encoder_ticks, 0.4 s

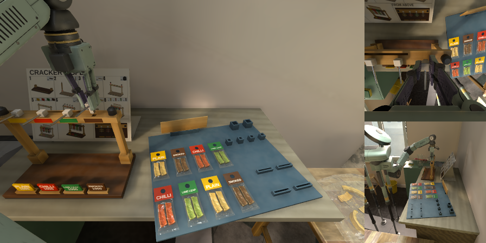R joints -58 120 67 80 62 115 -14, 698 86 280, 1 0 -100, -35 -94 0, 18. Torso joints 608. Base. Head -20 36. Camera 238 -30 494, 76 -28 -59, -34 -94 0
1391,3411,2808,2955,2754,3354,1885,18,608,0,0,2048,1820,2458

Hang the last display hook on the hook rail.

1377,3399,2806,2986,2754,3341,1873,8,608,0,0,2048,1819,2458
